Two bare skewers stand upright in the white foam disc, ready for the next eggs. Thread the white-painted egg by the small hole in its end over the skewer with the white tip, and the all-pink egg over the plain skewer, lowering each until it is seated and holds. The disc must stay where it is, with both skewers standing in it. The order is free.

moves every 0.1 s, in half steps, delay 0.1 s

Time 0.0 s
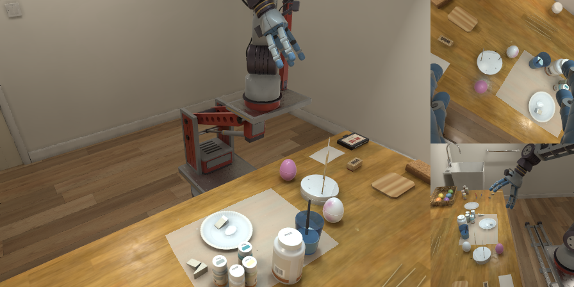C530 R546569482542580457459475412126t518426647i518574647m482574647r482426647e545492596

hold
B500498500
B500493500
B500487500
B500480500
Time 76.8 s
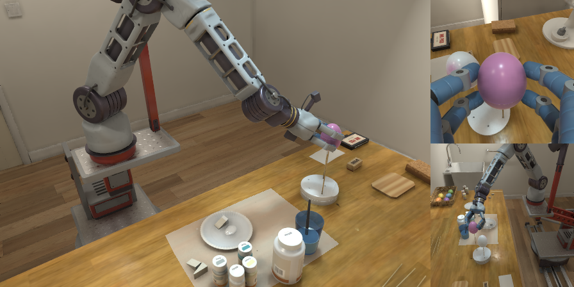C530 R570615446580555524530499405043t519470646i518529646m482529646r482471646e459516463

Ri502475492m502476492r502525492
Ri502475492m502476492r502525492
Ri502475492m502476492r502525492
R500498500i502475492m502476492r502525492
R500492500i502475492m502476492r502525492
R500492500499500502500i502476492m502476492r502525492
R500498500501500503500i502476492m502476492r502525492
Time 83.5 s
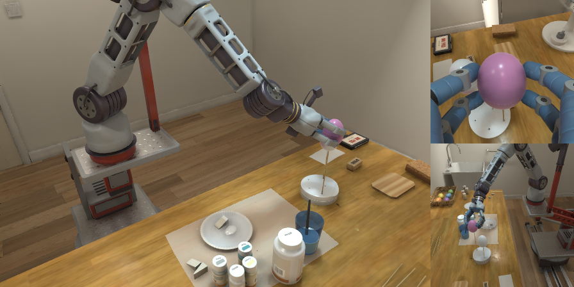C530 R570613446580554525530500405043t519470646i518529646m482529646r482471646e458515463

Ri501476492m501476492r501525492
Ri501476492m501476492r501525492
Ri501476492m501476492r501525492
Ri501476492m501476492r501525492
R500500500501500498500i501476492m501476492r501525492
R500500500503500499500i501476492m501476492r501525492
R500502500503500499500i501476492m501476492r501525492
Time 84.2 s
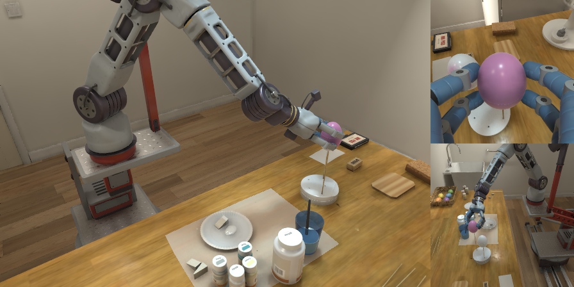C530 R570614446580554525530500405043t519470646i518529646m482529646r482471646e458515462

R500502500503500499500i501476492m501476492r501525492
Ri501476492m501476492r501525492
Ri501476492m501476492r501525492
Ri501476492m501476492r501525492
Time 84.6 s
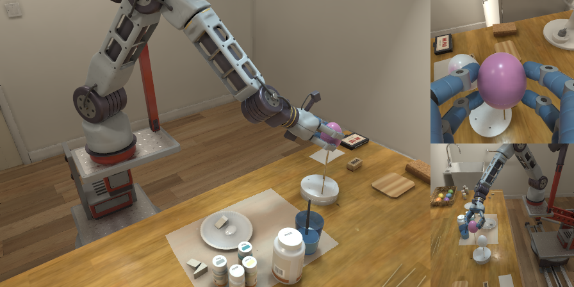C530 R570614446580553526530502405043t519470646i518529646m482529646r482471646e459516462

Ri501476492m501476492r501525492
Ri501476492m501476492r501525492
R500506500i501476492m501476492r501525492
R500510500i501476492m501476492r501525492
R500508500i501476492m501476492r501525492
Ri501476492m501476492r501525492
Ri501476492m501476492r501525492
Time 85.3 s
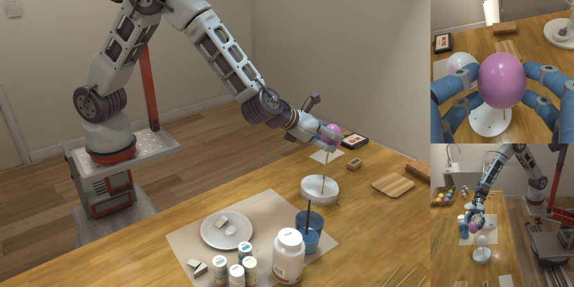C530 R570615446580553526530502405043t519470646i518529646m482529646r482471646e459516462

Ri501476492m501476492r501525492
Ri501476492m501476492r501525492
R500502500i501476492m501476492r501525492
R500504500i501476492m501476492r501525492
Ri501476492m501476492r501525492
Ri501476492m501476492r501525492
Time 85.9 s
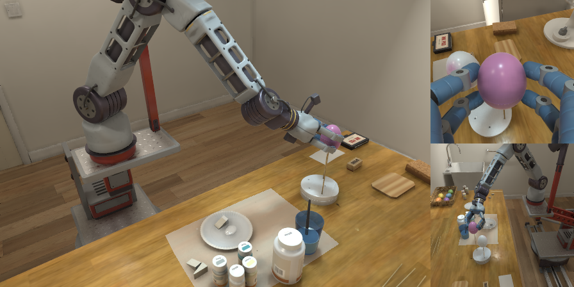C530 R570616446580553526530502405043t519470646i518529646m482529646r482471646e459517462

Ri501476492m501476492r501525492
Ri501476492m501476492r501525492
Ri501476492m501476492r501525492
R500502500i501476492m501476492r501525492
R500504500i501476492m501476492r501525492
Ri501476492m501476492r501525492
Ri501476492m501476492r501525492
Ri501476492m501476492r501525492
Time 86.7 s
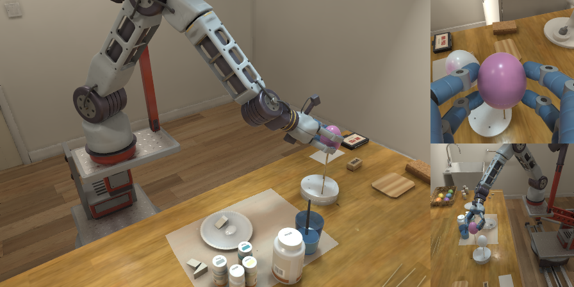C530 R570617446580553526530502405043t519470646i518529646m482529646r482471646e460517462

Ri501476492m501476492r501525492
R500502500i501475492m501476492r501525492
R500510500i501475492m501476492r501525492
R500522500497500501500i501476492m501476492r501525492
R502530501i501476492m501476492r501525492
R502534501497500501500i501476492m501476492r501525492
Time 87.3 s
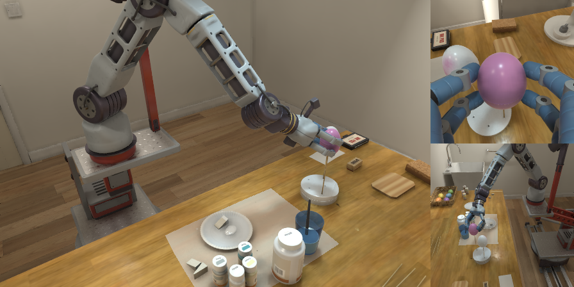C530 R570621446580554526530501405043t519470646i518529646m482529646r482471646e462519461

R500536500i501475492m501476492r501525492
R499534502i501475492m501476492r501525492
R500528500i501476492m501476492r501525492
R500520500i501476492m501476492r501525492
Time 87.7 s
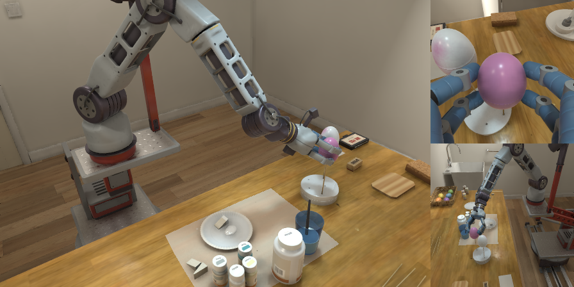C530 R570628446580554525530500405043t519470646i518529646m482529646r482471646e465522459

R500510500i501476492m501476492r501525492
Ri501475492m501476492r501525492
Ri501475492m501476492r501525492
Ri501475492m501476492r501525492
Ri501475492m501476492r501525492
Rt500511498i501481495m501482495r501519495
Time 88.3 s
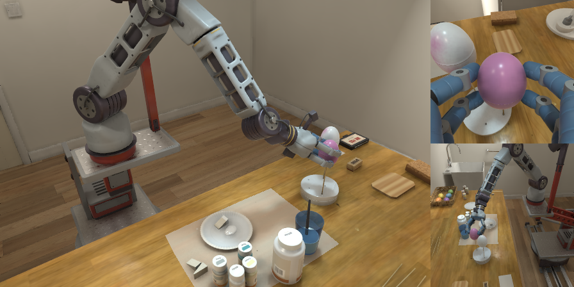C530 R570628446580554525530500405043t519470646i518529646m482529646r482471646e465522459

R500504500t500504500i500493499m500494499r500507499
R500502500t500499500i500501500m500501500r500499500
hold
Rm500501500
Rt500499500i500501500r500500499
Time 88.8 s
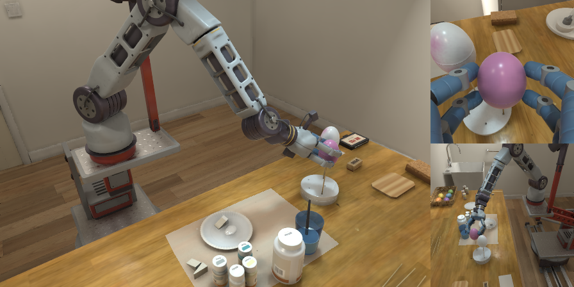C530 R570628446580554525530500405047t519468646i518532646m482531646r482468646e465522459

R498498499t500497500i500502500m500503500r500498500
R487478495t500493500i500507500m500508500r500493500
R473452491t499492500i500508500m500508500r500492501
R461426489t500496500i500506500r500495500
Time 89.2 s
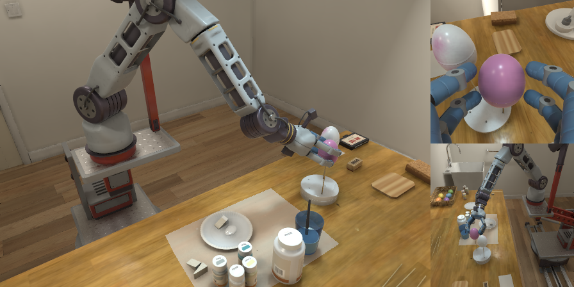C530 R567623445580554525530500405059t519462646i518537646m482537646r482463646e461519460

R455414488i500501500m500501500
R453406487t500498500i500503500m500503500r500497500
R456410486t500494500i500506500m500507500r500493500
R461422489t500491500i500510500m500510500r500490500
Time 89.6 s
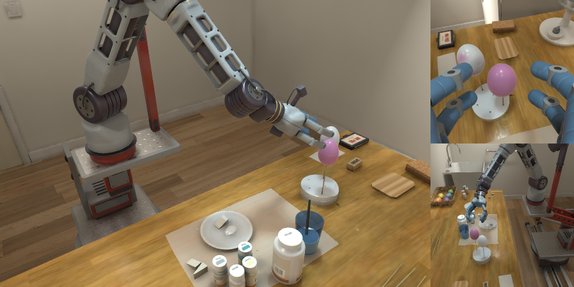C530 R557604442580554525530500405066t519458646i518541647m482541646r482459647e447508464

R472440490t500489500i500511500m500511500r500489500
R485466494t500489500i500512500m500511500r500488500
Rt500489500i500512500m500512500r500488500
Rt500489500i500512500m500512500r500488500
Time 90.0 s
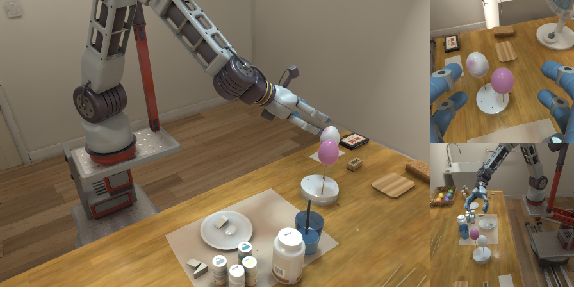C530 R553596441580555525530500405094t519445647i518555647m482554647r482445647e440504466

Rt500488500i500511500m500512500r500489500
Rt500489500i500511500m500511500r500489500
Rt500489500i500511500m500511500r500489500
Rt500494501i500508500m500508500r500492500
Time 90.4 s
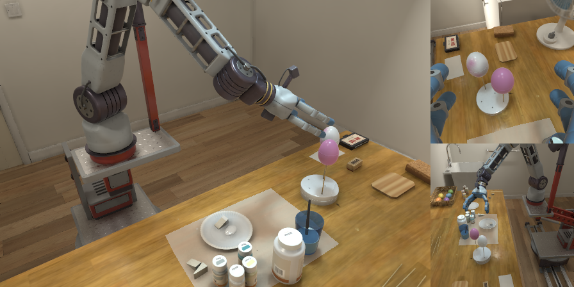C530 R553596441580554525530500405124t519430647i518570647m482570647r482430647e441504466

Rt500496500
hold
hold
hold
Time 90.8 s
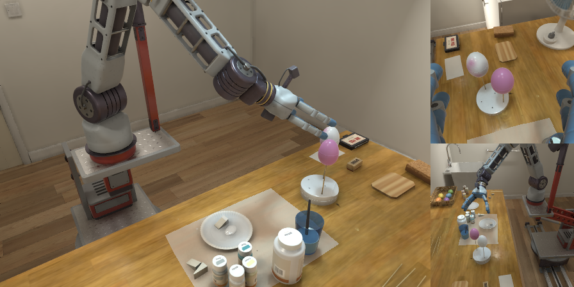C530 R553596441580554525530500405126t519426647i518574647m482574647r482426647e441504466

hold
hold
hold
hold
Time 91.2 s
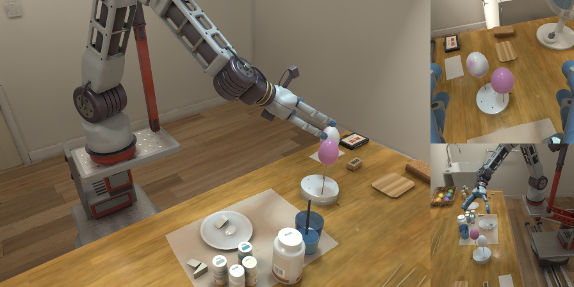C530 R553596441580554525530500405126t519426647i518574647m482574647r482426647e441504466

hold
hold
hold
hold
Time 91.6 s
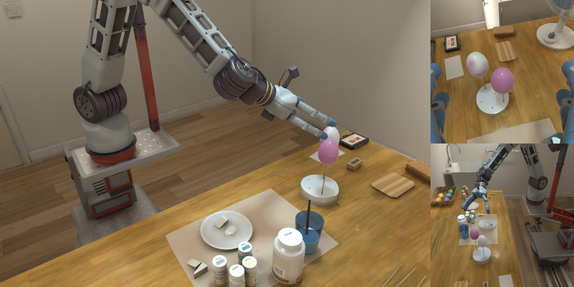C530 R553596441580554525530500405126t519426647i518574647m482574647r482426647e441504466

done
